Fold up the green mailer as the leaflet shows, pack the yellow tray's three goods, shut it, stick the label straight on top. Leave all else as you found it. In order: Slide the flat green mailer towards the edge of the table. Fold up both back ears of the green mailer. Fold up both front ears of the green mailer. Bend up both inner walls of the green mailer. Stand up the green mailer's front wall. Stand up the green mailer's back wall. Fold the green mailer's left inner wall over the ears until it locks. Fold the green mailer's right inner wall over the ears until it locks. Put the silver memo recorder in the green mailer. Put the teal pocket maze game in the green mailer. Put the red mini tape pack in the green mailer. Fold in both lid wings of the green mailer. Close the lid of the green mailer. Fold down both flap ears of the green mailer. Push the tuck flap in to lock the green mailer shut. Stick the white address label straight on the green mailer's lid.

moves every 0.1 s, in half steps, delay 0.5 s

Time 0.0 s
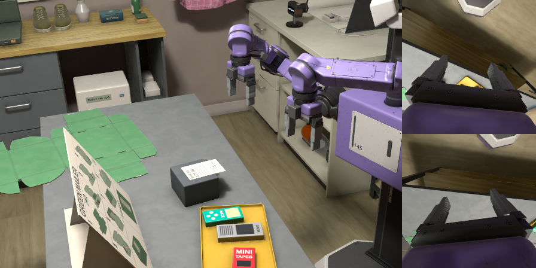C528 R522694679500600500554500416094e558681742 L560690594500600500554500416094e639642566

hold
R500496500 L500496500
R500490500e500490500 L500488500e500490500
R500478500e500478500 L500478500e500478500
R500464500e500464500 L500464500e500462500
R502450499e500452500 L502452499e500452500
R502438499e502440499 L502440499e501446502
R500434500e501436497 L502434499e502444504
R500436500e502438499 L500436500e501444502
R500442500e500442500 L500440500e501444502
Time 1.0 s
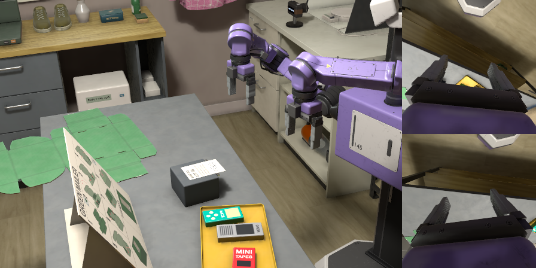C528 R522692679500600500554500416094e558680741 L560689594500600500554500416094e639640566

R500444500e500444500 L500444500e500444500
R500444500e500444500 L500444500e500444500
R500444500e500444500 L500444500e500444500
R500442500e500444500 L500444500e500444500
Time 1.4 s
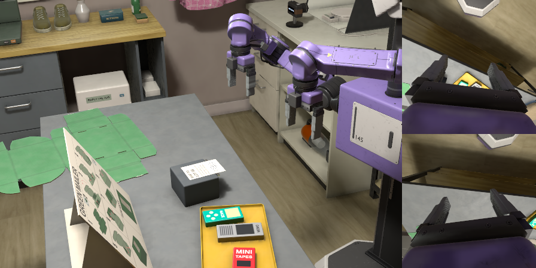C528 R522682679500600500554500416094e559669741 L560679594500600500554500416094e639630566

R500444500e500446500 L500446500e500444500
R500444500e500444500 L500444500e500444500
R500446500e500446500 L500446500e500444500
R502444499e500444500 L500444500e500444500
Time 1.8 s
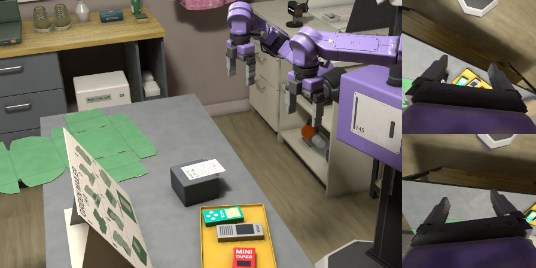C528 R522673679500600500554500416094e559660741 L560670594500600500554500416094e639621566

R502444499e500444500 L500444500e500444500
R500444500e500444500 L502444499e500444500
R500446500e500446500 L502444499e500444500
R500444500e500444500 L502444499e500444500
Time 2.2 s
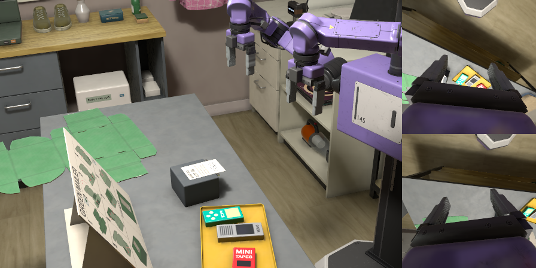C528 R522664679500600500554500416094e559651741 L560661594500600500554500416094e639612566

R500444500e500446500 L500444500e500444500
R500444500e500446500 L500446500e499444498
R500444500e500446500 L500444500e499444498
R500448500e499448503 L500448500e499444498
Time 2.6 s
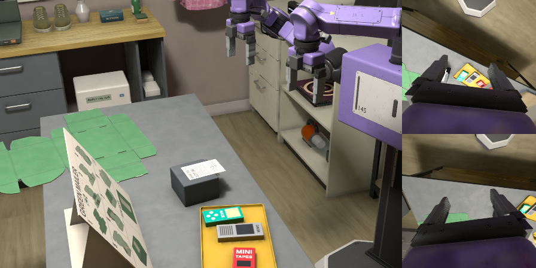C528 R522656679500600500554500416094e559644741 L560653594500600500554500416094e639606566

R502456499e499454503 L500456500e500444496
R502470499e499466503 L500468500e500458496
R502482499
R500492500
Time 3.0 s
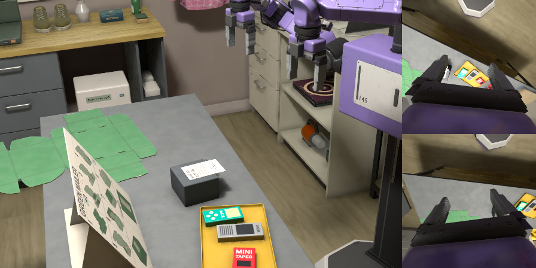C528 R522646679500600500554500416094e559633741 L560643594500600500554500416094e639595566

hold
hold
hold
hold
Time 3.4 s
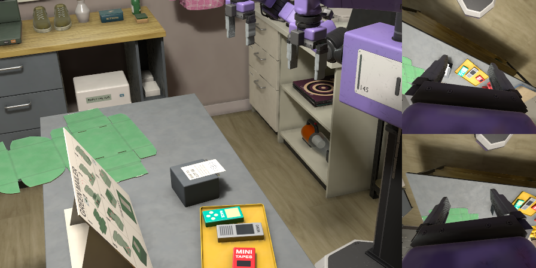C528 R522640679500600500554500416094e558627742 L560637594500600500554500416094e639587566

L504506494
L508522483500502496500e497510473
L516544467501504491500e494524444
L526570450502506488500e489544413
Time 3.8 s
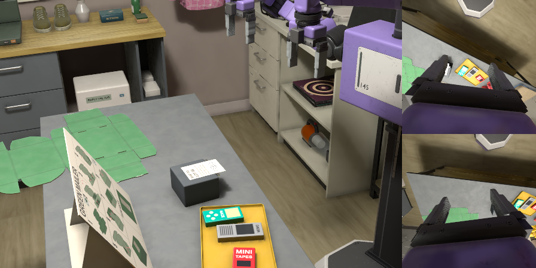C528 R522639679500600500554500416094e559627742 L560636594500600500554500416094e639587566

L535594433502508488500e495566385
L543612423501510491500e501590365
L551620415498510496500e512612354
L554622412498508505500e527630354
L553618410497502512500e544640364
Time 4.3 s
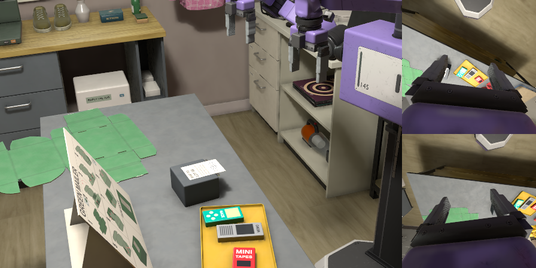C528 R522639679500600500554500416094e559627742 L561640591503600500553499415094e638588562

L550610414494498518500e558644382
L547596417492494523500e570634405
L543580427490490524500e572614430
L539562438492488521500e570592451
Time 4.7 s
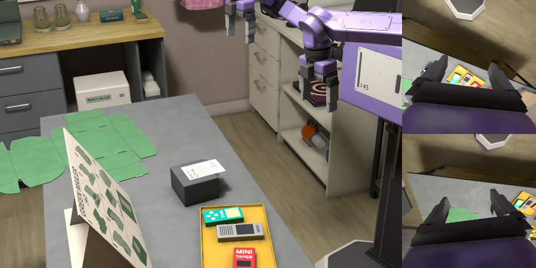C528 R522639679500600500554500416094e559627742 L569660577507600500548497412094e639606537

L531544454492490517500e558568467
L520526470493492509500e534540483
hold
hold
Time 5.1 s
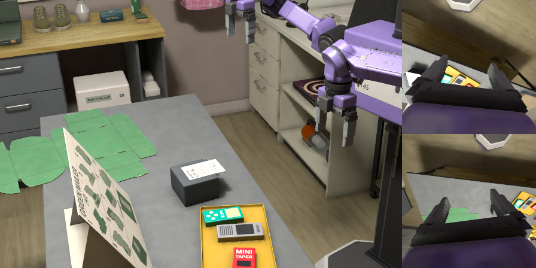C528 R522639679500600500554500416094e559627742 L576675565497600497549499413094e646623522

hold
R500500500 L502500499500500500500
L502500499
hold
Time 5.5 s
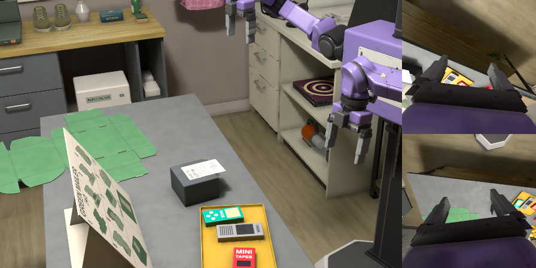C528 R522639679500600500554500416094e559627742 L581682558488599493554500416094e656636516

hold
R501502497500496500500
R500506496500492500500
R502510490503484501500 L500500500
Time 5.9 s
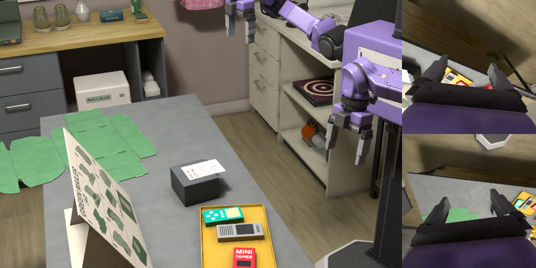C528 R522639679500600500554500416094e559627742 L581682558488599492554500416094e656636516

R503516486503478501500
R504520479503470501500
R505526472501462502500e493500494
R509530464498456501500e493500494
R510534457496450502500e495496493
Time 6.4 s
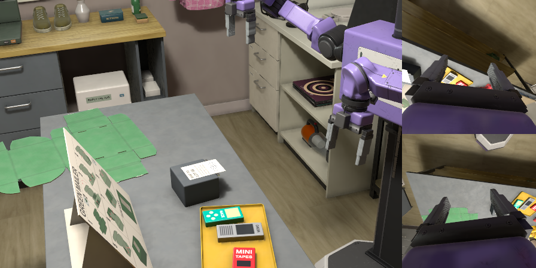C528 R522640678500600500556500417094e558627741 L581682558488599492554500416094e657636515

R512540447494446502500
R514544440493440503500
R516548430488436503500
R515550422484434504500
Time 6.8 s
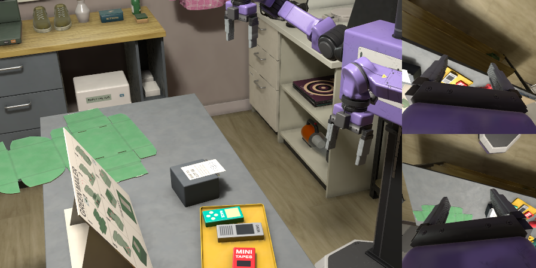C528 R523643676499600501567502426094e557627741 L581682558488599492554500416094e657636515

R513552414480434509500e486504488
R508550405476432515500e486504488
R499546400470434521500e490504491
R485538393467434529500e487508490
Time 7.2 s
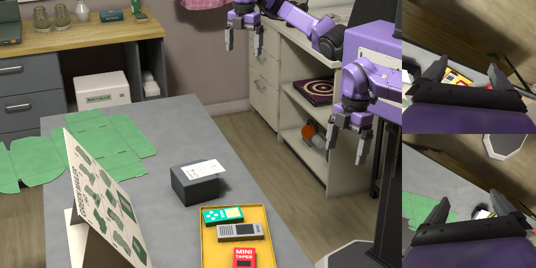C528 R524649668498600499585501448094e556627739 L581682558488599492554500416094e657636515

R468528390463434540500
R452514386461436551500
R437498383458436564500
R428478383458436574500
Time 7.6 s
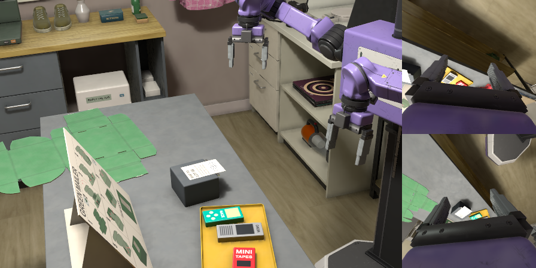C528 R526657655496599489598502482094e554627737 L581682558488599492554500416094e657636515

R425458384458436585500
R432440386457436594500
R447426390458434600500
R470414393459432604500
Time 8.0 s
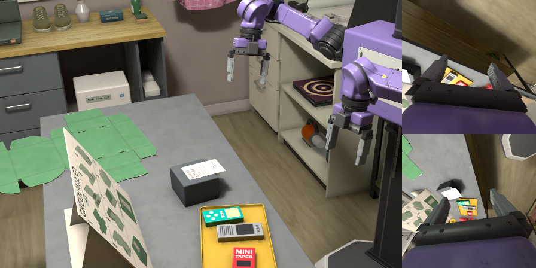C528 R521662636483592465595525520094e551628734 L581682558488599492554500416094e657637515

R495408402461432608500e487526495
R523406410460432610500
R547408421461432612500
R572414435463430618500
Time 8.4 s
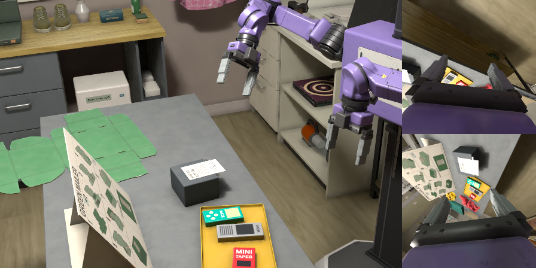C528 R510656617464569437563568538094e549630733 L581682558488599492554500416094e657636515

R594424449464430624500
R613438463467430631500
R627460477467430638500
R637490490469430646500e482514479
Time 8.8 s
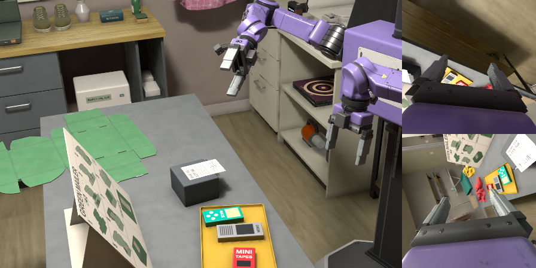C528 R508644603462535415509593535094e547633732 L581682558488599492554500416094e657636515

R641524505469428652500e481516476
R640560519471426656500e481516476
R634596534474420654500e481508471
R624626547480414648500e480506467
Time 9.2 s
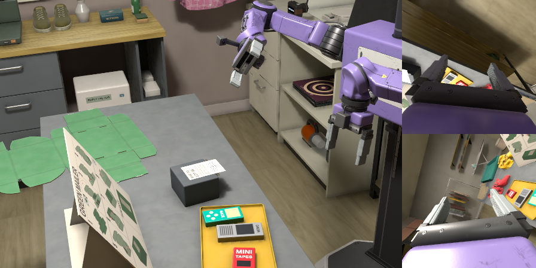C528 R523631593492496400433574502094e545635729 L581682558488599492554500416094e657636515

R606648561488410640500e481500465
R583660573498408629500e481498460
R557662582510410620500e483500464
R526654587521416611500e484496461
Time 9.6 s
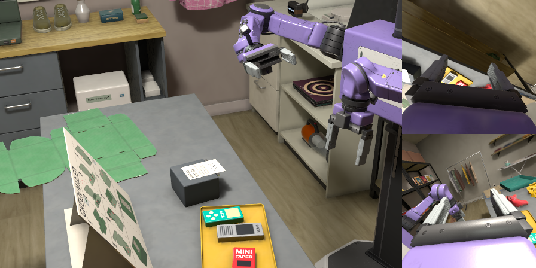C528 R543632593532490406406511467094e542637727 L581682558488599492554500416094e657636515

R497640584529426605500e484496463
R470618573535440598500e485494459
R450592560535452594500e485496461
R433566546531466589500e488496466
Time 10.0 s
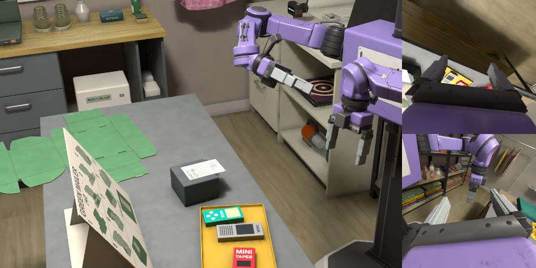C528 R563656603570529435458442430094e539638721 L581682558488599492554500416094e657636515

R425544532527478584500e489498470
R422524522522486578500e491496473
R425508512517494571500e492496477
R430496504511498563500e493498479
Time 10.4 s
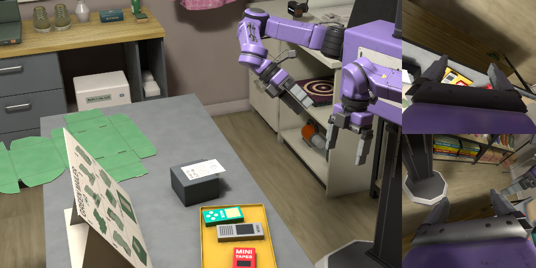C528 R564676614564569466516445418094e537638717 L581682558488599492554500416094e657636515

R436488499506500554500e496498484
R449486498504500544500e496498486
R460486497501502534500e498498490
R472488496499502524500e499498492
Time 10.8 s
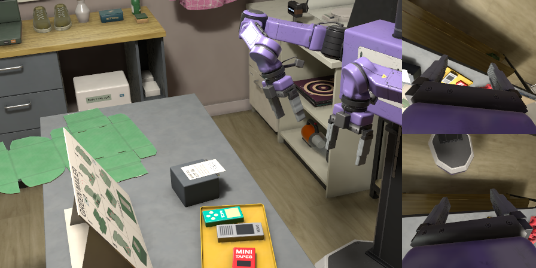C528 R554685621530595487548474417094e535637712 L581682558488599492554500416094e657636515

R484492498e499500494
R493496499
hold
R500500500501500502500
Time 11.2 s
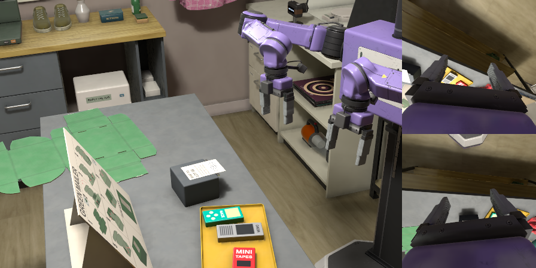C528 R544684621499600492554494416094e535637708 L581682558488599492554500416094e657636515

R500500500
hold
hold
B500500497
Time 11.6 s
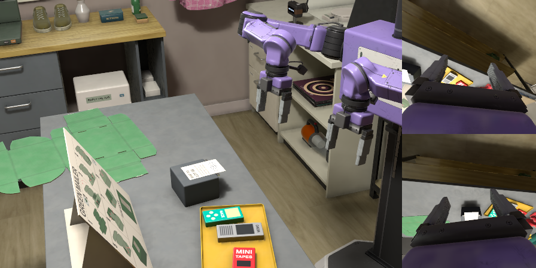C528 R540682621489599492554499416094e534637708 L581682558488599492554500416094e657636515

B500500490
B500500481
B500500473
R499500503 L499500503 B500500465
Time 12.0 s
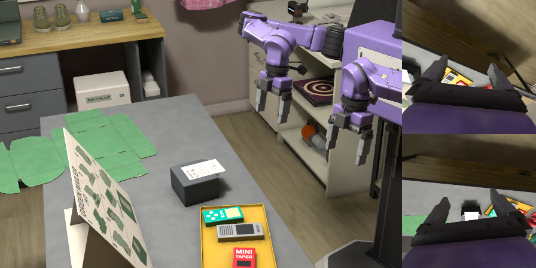C528 R540682621488599493554500416094e534637707 L581682558488599492554500416094e657636515

B500500458
L499500503 B500500451
R501500502 B500500445
B500500439
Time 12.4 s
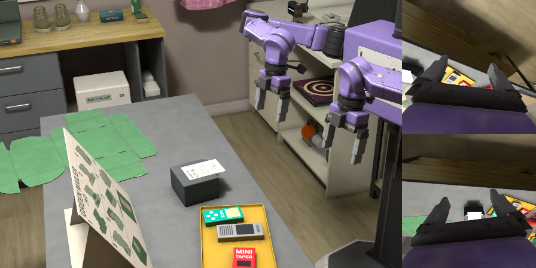C528 R540682625488599493551500414094e536637710 L578682560488599493551500414094e653636515

B500500434
R501500502 B500500429
B500500424
R501500502 L498500501500502500500 B500500421
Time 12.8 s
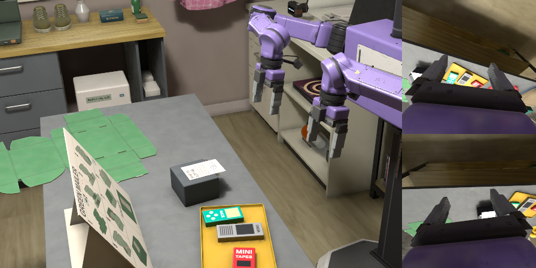C528 R537682642487599495537500407094e548637728 L566682572487599495538500407094e632636517

B500500418
B500500416
R501498502 L501498502 B500500414
B500500413
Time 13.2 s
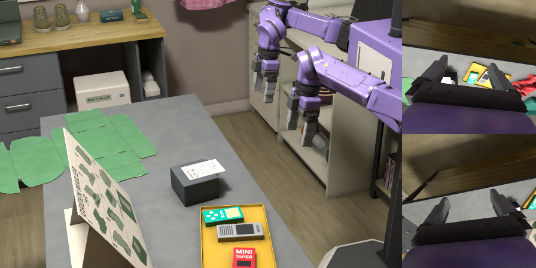C528 R539682665486599498518500402094e567637748 L552682592486599497518500402094e606636524

B500500413
B500500415
B500500417
B500500419
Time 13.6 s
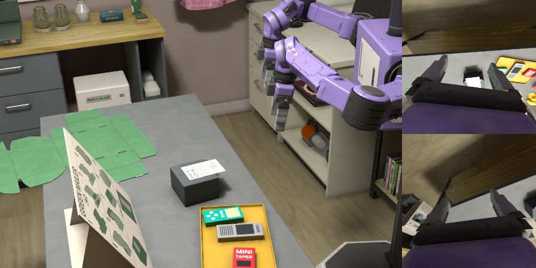C528 R545682689486599501496500400094e586637762 L542682614486599500496500400094e584636534

B500500422
B500500426
B500500430
R499500498 L499500498 B500500436
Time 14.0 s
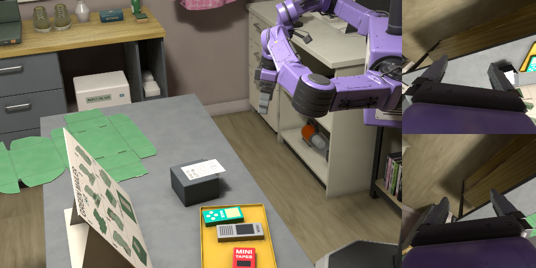C528 R561682717487599504469500405094e625637776 L538682646487599504468500405094e552636561

B500500442
B500500448
B500500454
L501500497 B500500462
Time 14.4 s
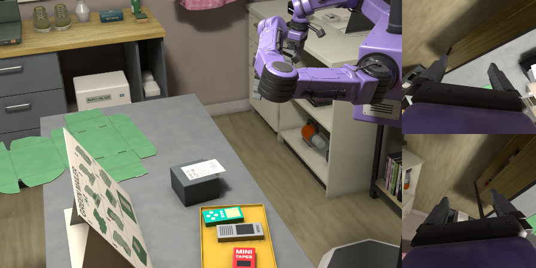C528 R577682734488599507451500413094e648637779 L540682669488599507450500413094e539636579

R499500498 B500500470
B500500477
L498500496 B500500485
R497500499 L497500497500498500500 B500500493
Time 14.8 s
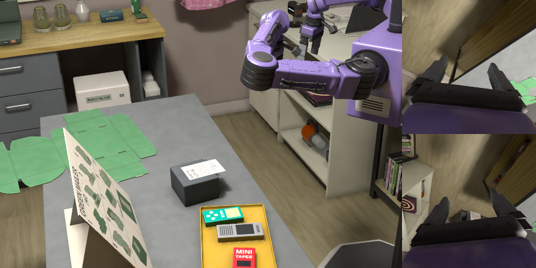C528 R592682745489599509437500422094e671637778 L545682687489599509436500423094e529636599

B504500499
B511500500
B521500501
B531500501
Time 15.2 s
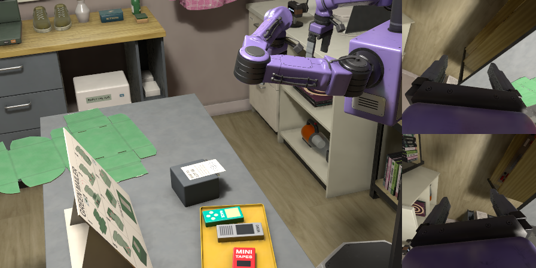C528 R601682749490599510431500428094e683637775 L549682695490599509430500428094e525636611

B541500501
B549500500
B555500500
B561500500
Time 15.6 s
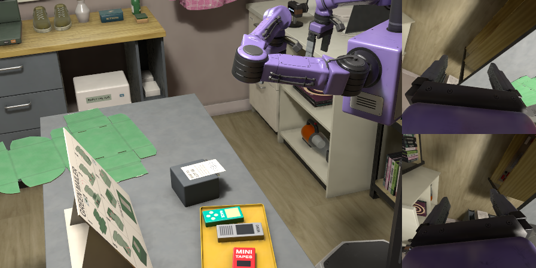C528 R599682752490599510430500428094e681637778 L546682698490599510430500428094e521636615

B566500501
B569500501
B571500501
B571500500
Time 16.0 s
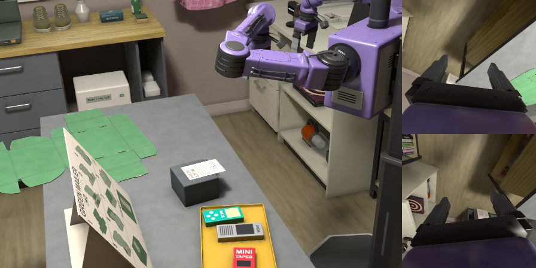C528 R586682764490599510430500428094e671637787 L534682710490599510430500428094e512636625

L502500499 B570500500
B567500500
B564500500
B559500501
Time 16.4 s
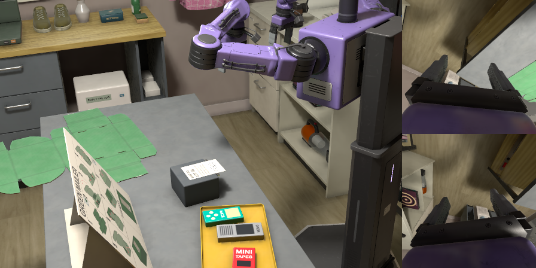C528 R566682784490599510430500428094e652637806 L514682730490599509431500428094e492636644

B553500501
B545500500
B536500500
B527500500
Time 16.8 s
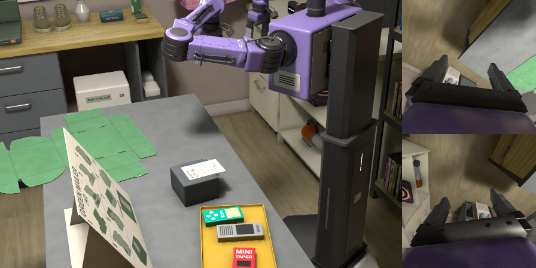C528 R545682804490599510430500428094e630637827 L493682750490599509431500428094e471636664

B517500500
B508500500
B501500504
B499500512
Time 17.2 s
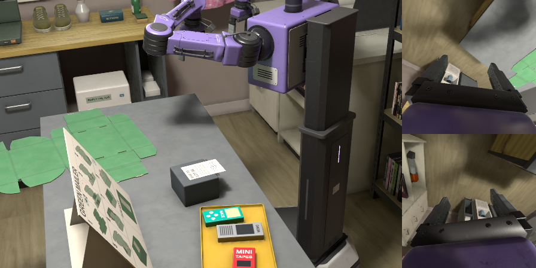C528 R528683820490599509430500428094e611637845 L476683766490599509431500428094e452636682

B500500523
R497500499 L497500499 B500500533
B500500542
R497500497 B500500550
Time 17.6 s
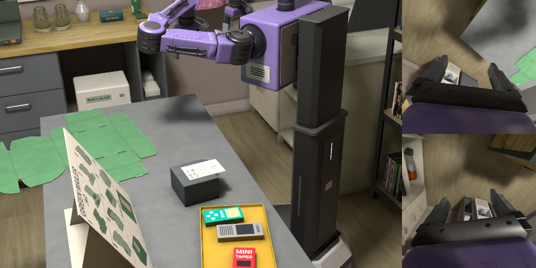C528 R524683823490599510431500428094e608637849 L473683769490599509431500428094e449636685

L500498496 B500500558
B500500565
B500500570
B500500575
